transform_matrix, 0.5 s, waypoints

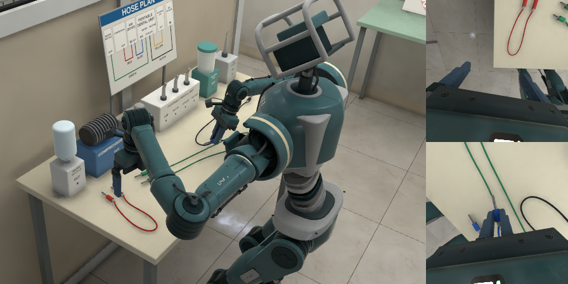R 370 -126 872, 18 30 -94, 87 -49 0, 14. L 318 401 1038, 4 -1 -100, -19 -98 0, 110. Base. Camera -397 1269 1977, 40 -72 -57, -84 -53 8
right matrix: 0.458 0.871 0.176 0.370 0.817 -0.491 0.304 -0.126 0.351 0.005 -0.936 0.872; gripper: 0.014
left matrix: 0.981 -0.188 0.041 0.318 -0.188 -0.982 -0.008 0.401 0.041 0.000 -0.999 1.038; gripper: 0.110
base: 0.000 0.000 0.000

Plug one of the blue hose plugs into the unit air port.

right matrix: 0.788 0.536 0.303 0.440 0.503 -0.844 0.185 -0.134 0.355 0.006 -0.935 0.884; gripper: 0.000
